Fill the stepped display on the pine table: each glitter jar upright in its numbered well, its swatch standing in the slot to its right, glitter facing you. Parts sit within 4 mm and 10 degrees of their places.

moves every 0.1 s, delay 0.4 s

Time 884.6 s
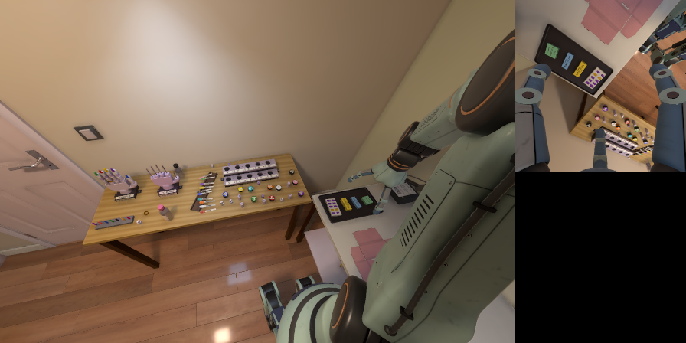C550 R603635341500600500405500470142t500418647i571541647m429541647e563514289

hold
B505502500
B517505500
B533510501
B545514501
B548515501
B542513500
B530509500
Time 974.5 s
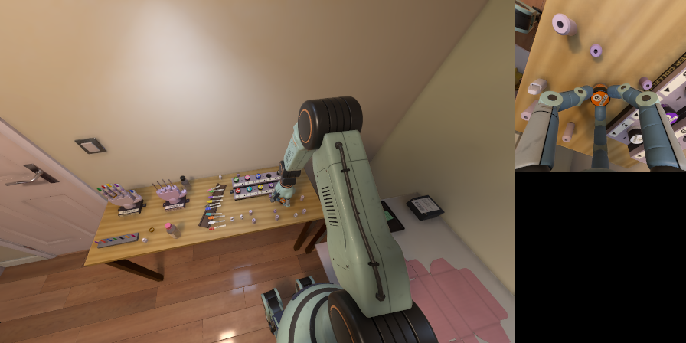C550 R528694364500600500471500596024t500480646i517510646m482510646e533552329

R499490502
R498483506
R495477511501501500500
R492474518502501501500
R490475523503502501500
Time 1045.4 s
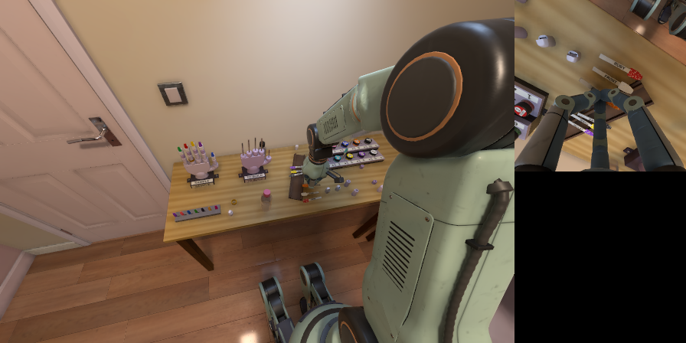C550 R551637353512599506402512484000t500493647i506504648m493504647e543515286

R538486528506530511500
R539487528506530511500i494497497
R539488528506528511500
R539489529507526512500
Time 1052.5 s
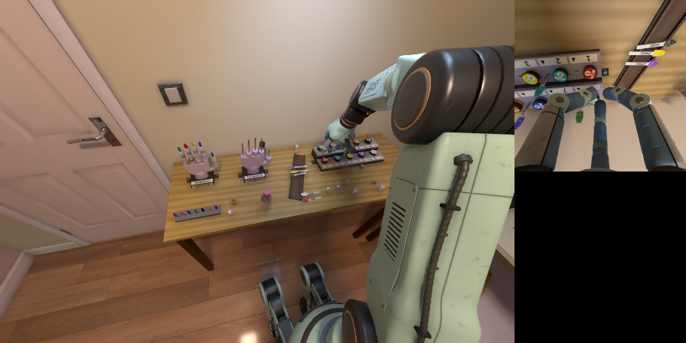C550 R563623384494599516405490528010t500487647i511507647m489507647e550522297

R464516490495481485500
R475514493497487491500
R485511496498492495500
R494506498
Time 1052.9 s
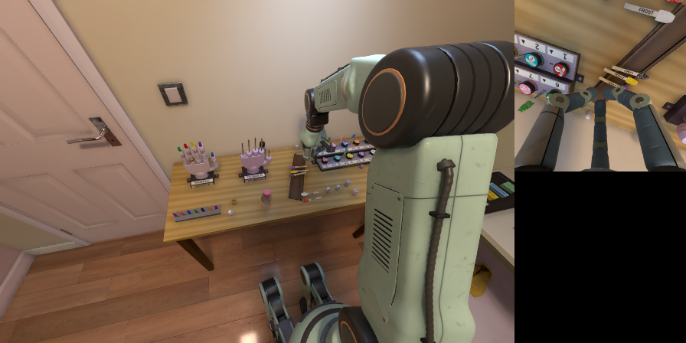C550 R547626378516598508401516497010t500487647i511507647m489507647e542522297

hold
R500500500
hold
hold
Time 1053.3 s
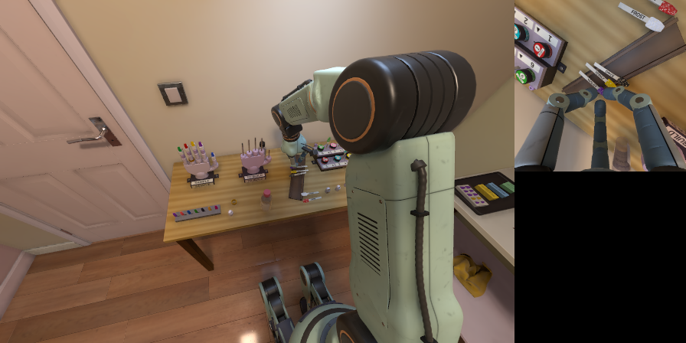C550 R536632374530595508408531475010t500487647i511507647m489507647e534525299

R502503497
R504508493
R506513490500501500500
R507517488
R506518491
R504517495
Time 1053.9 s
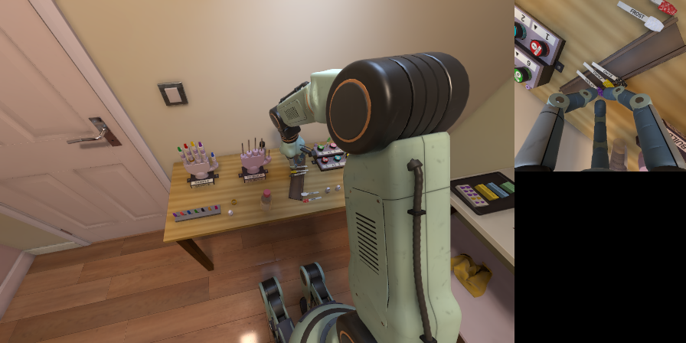C550 R536634373530595508408531475010t500487647i511507647m489507647e535525298

R501512498
R500508499
hold
R500502500
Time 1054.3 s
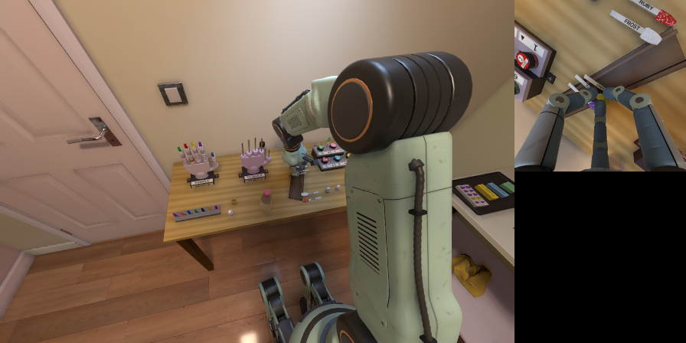C550 R539641370530595508408531476010t500487647i511507647m489507647e535526300

Rt500506500i496498500m503498501
Rm503498501
Rt500506500i496497500m503498501
Rt500505500i495497500m504498500
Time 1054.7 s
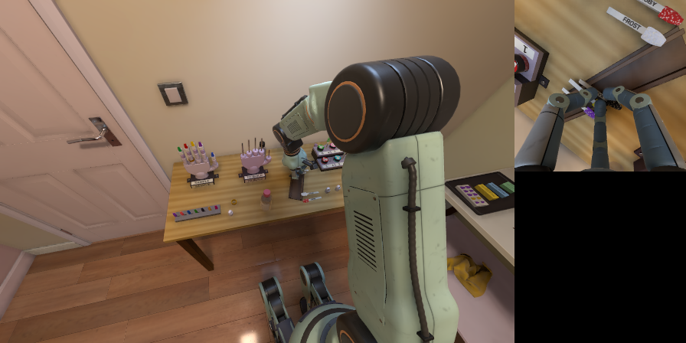C550 R539643369530595508408531476010t500487647i511507647m489506646e535526300

Ri495497500m504498500
Rt500505497i495497497m505497497
Rt500506497i494497497m507497497
hold
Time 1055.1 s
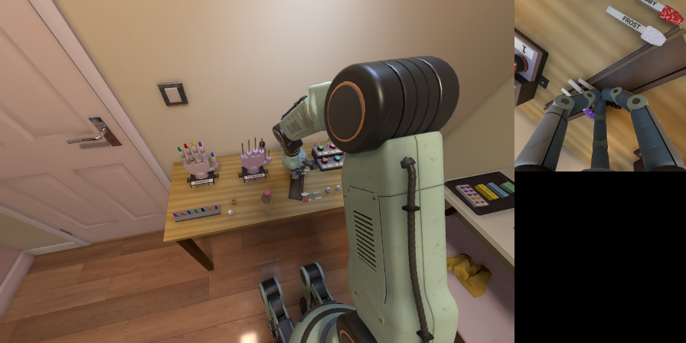C550 R539644369530595508408531476001t500492647i508505647m492504647e535526300

Rt500507497i494497497m507496497
hold
R501498500t500506497
R501495500m506497497
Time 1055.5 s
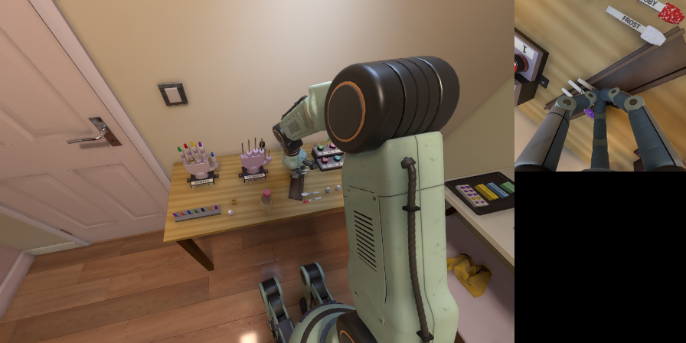C550 R539644369530595508408531476000t500493648i507504647m494503648e535526300

R500491500
R500488500
R500489500
R500493500
R500497500m506497496
hold
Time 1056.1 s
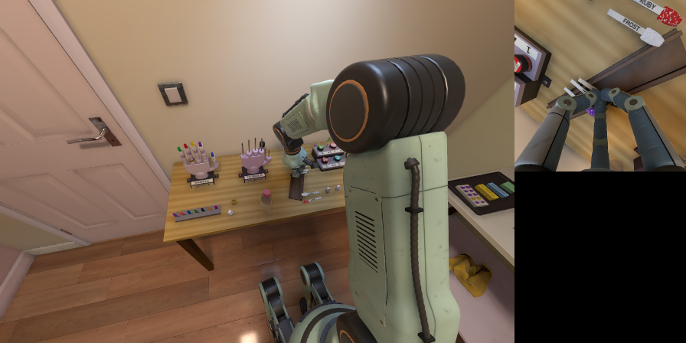C550 R539641369530595508408531476000t500493648i507504647m494504648e535525299

hold
Rt500505497m506497497
hold
R500499500500501500500
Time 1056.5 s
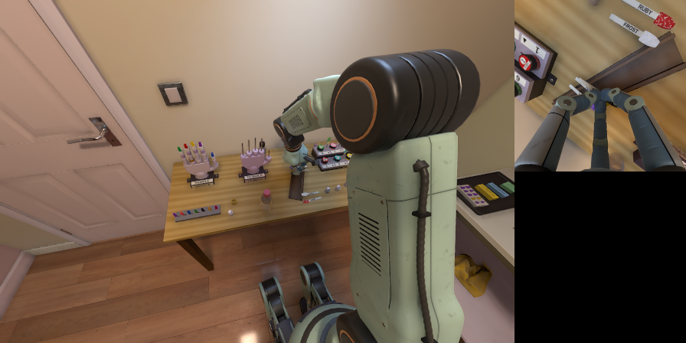C550 R539638369530595508408531476000t500493648i507504647m494504648e535524298

R502495501500502500500
R506490502501503501500
R513482504503508503500m506498497
R520476506505514505500
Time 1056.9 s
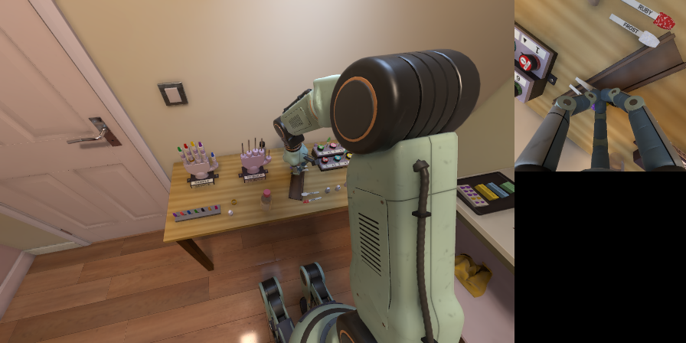C550 R539638369530595508408531476000t500493647i507504647m493504647e535524298

R528475509506519507500i494497497m505498497
R533476512505523509500
R537480514505525510500
R538484516505525510500
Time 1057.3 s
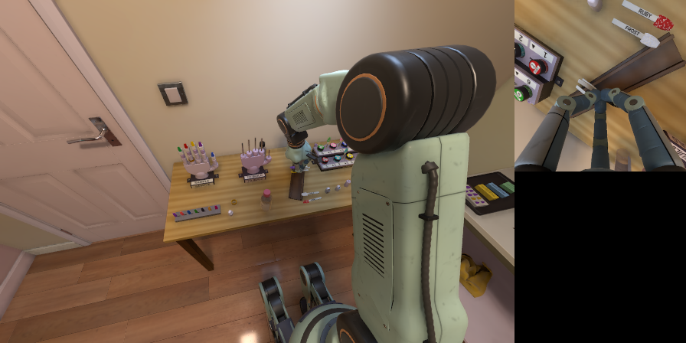C550 R543632370528596508405528486000t500493647i507504647m493504647e538521295

R539487517505524510500
R540490518505523511500
R540493518505523511500
R541496518505523511500t500504498
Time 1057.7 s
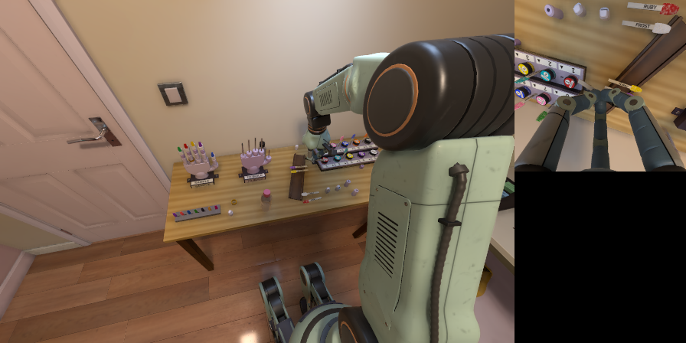C550 R557623376517598508404515522000t500494647i507504647m493505647e545520295

R540498518505521511500
R540499518505520512500
R541500518506519512500
R542501518506519512500
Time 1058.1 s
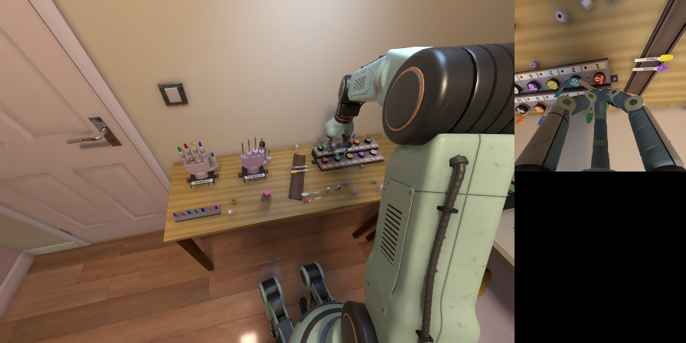C550 R574619384503599511416497555000t500494647i507504647m493505647e554524300

R541501517506518512500i495497497
R541500515507517512500
R541499515508516513500
R542499516509516513500
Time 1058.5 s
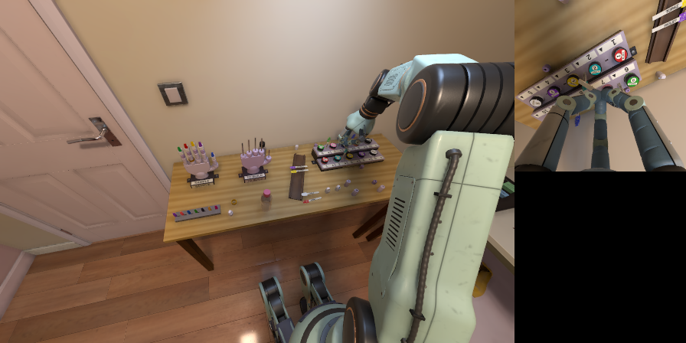C550 R591618393490598519439479576000t500494647i507504647m493505647e566531305

R540501517509514512500
R540502518510513512500
R539505519510512513500
R538508519511510512500
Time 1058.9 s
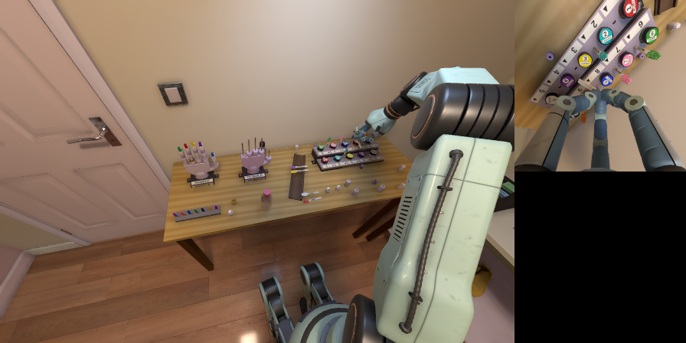C550 R609618400478592533466461586000t500494647i507504647m493505647e579540309

R535512519511508510500
R529513518509506507500
R520512514507503504500
R512509509
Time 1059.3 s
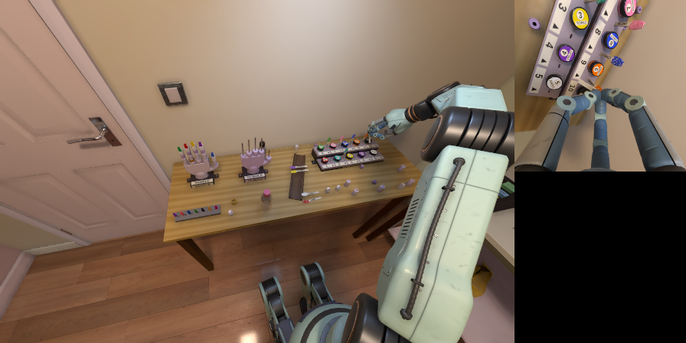C550 R626619409469581549491446584000t500494647i507504647m493505647e594553311

R505504505502500500500
hold
R500500500
hold
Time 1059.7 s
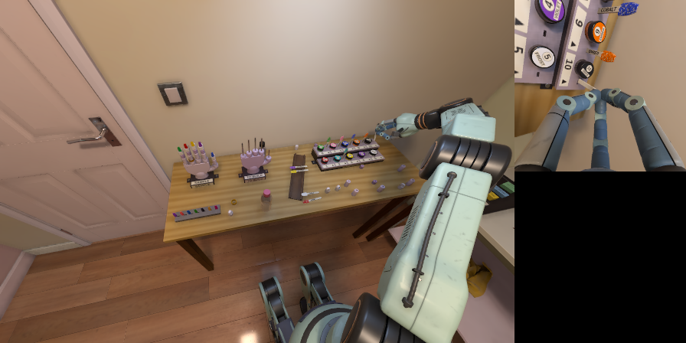C550 R636624416466572560502436577000t500494647i507504647m493505647e603568312

Ri495498497
R500501500500501500500
R500504501500502502500
R501507502500502504500
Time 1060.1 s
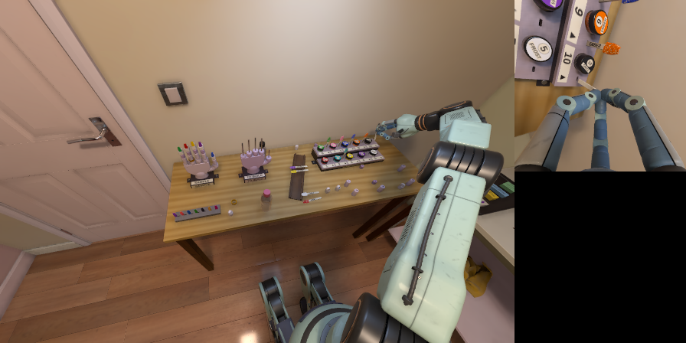C550 R637624417466571561502436576000t500494647i507504647m493505647e603569313

R502508503
R501506503500501501500
R500503502
R501502502
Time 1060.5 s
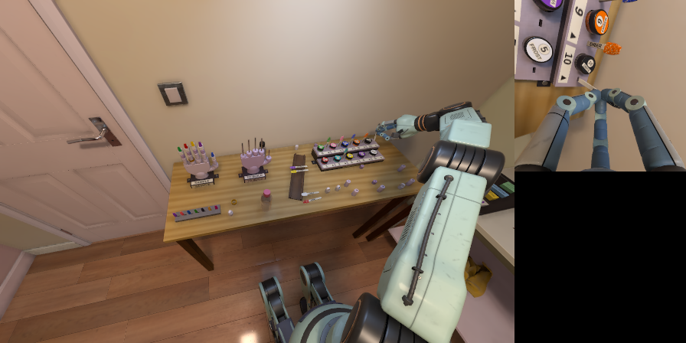C550 R637625417465571562505436576000t500494647i507505647m493505647e604571313

R501502502
R500502502501500501500
R500501499507501500500m505498497
R501502495512503499500i495497497
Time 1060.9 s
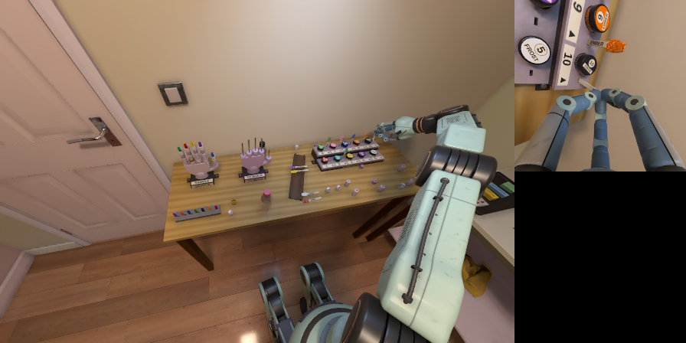C550 R638627418465570562506436576000t500494647i507505647m493505647e604573313

R499501491514503496500t500503497
R498502490512502493500
R497502490508501490500
R496502490504501489500t500504498
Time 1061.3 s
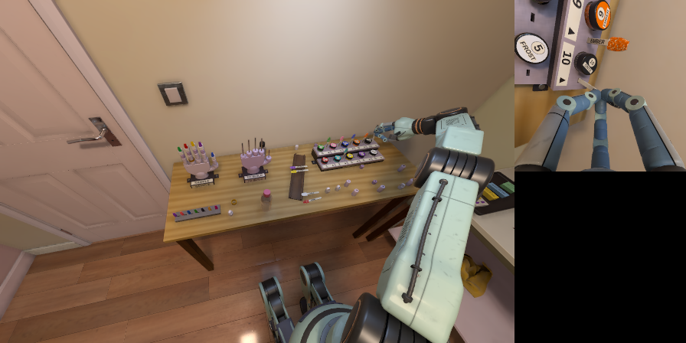C550 R638628418465566567507431572000t500494647i507505647m493505647e603567312

R495503492502500490500
R496505494501500492500i494497497
R498506496500500495500
R499504498
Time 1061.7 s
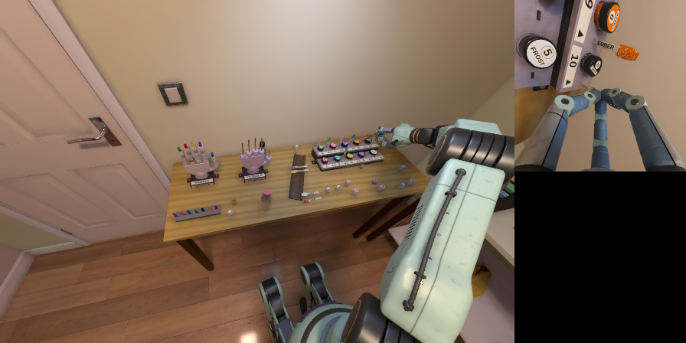C550 R638629415474558578501420560000t500493646i507505647m493505647e597555310

hold
hold
hold
Rt500503499i495498498m504498498
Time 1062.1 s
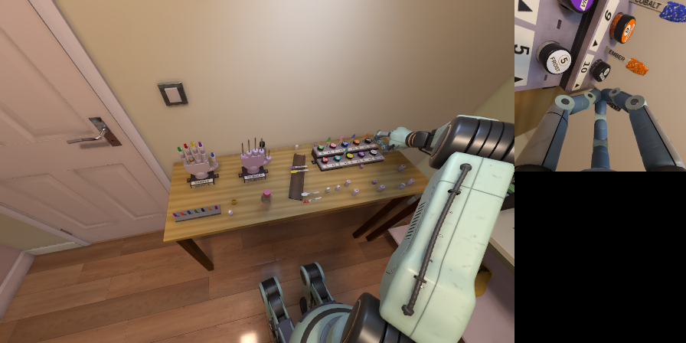C550 R636631412480559579493419558000t500493646i507504647m493505647e595552309

R500500500500500499500t500497500i499500499m500501499
Rt500492500i504503500m495504500
Rt500491500i506503500m493504500
R500500500m494503500
Rm497501500
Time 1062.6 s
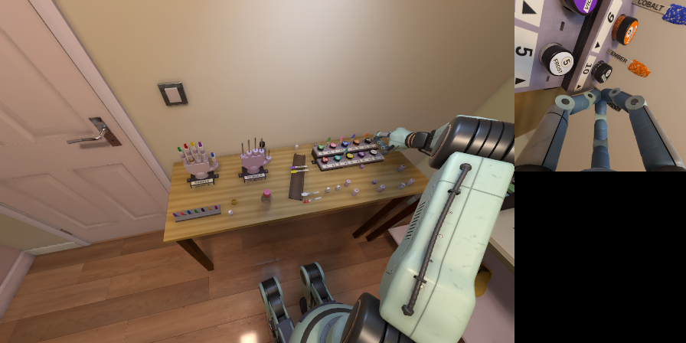C550 R636631412480559579493419559000t500493646i507505647m493505647e595551309

R500499498
R501496495t500501500
R499490491499499500500
R493485486498498499500m500499500
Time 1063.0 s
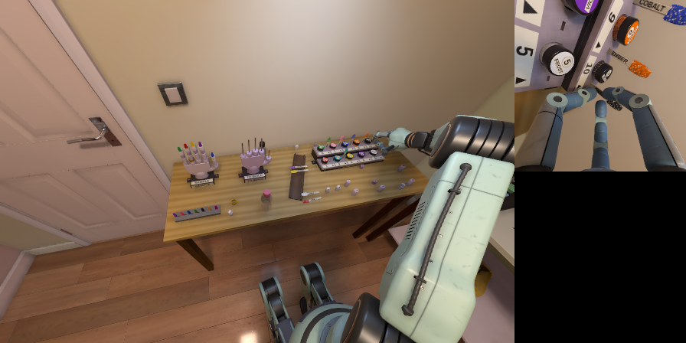C550 R636631412481559579492419559014t500484646i512507647m487508646e595551309

R482483484495495497500t500502499i496498498m502498499
R470483485492490495500t500505498i492495496m506496497
R460487487489486492500t500501499i497498498m502499499
R454491489487483490500t500503499i496497498m504497498
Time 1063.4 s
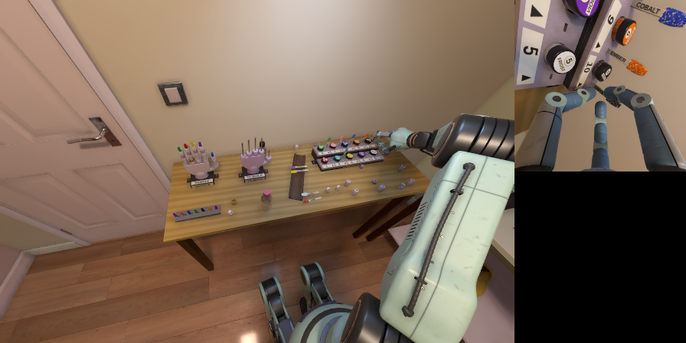C550 R636628409480560578492420559015t500485646i513508647m487508646e593547307

R450494490485481488500t500504499i496497498m505497498
R450497490485481488500
R449498490486480487500t500496502i505503503m496502503
R448499490486479486500t500496502
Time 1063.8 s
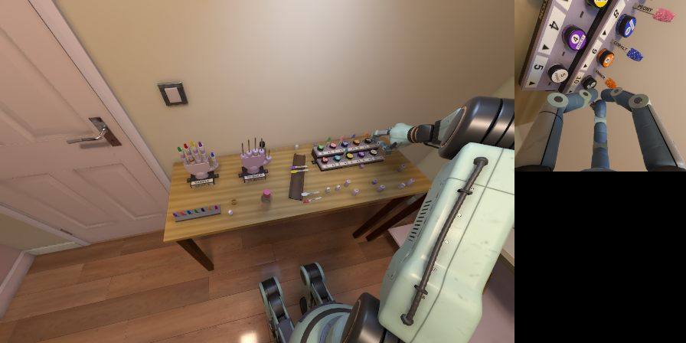C550 R622622402475571566474429566006t500487645i508505644m490506645e583537304

R448500490486479485500
R450502490487480485500
R450503489488479484500
R449504489489479483500
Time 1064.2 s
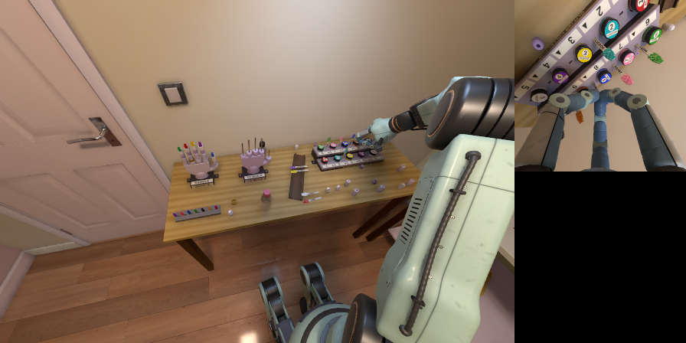C550 R600621397475587543443451566005t500488646i508504645m491505645e571531304

R449504489490478483500
R448505488490477482500
R449508488491477482500
R450509489492477482500
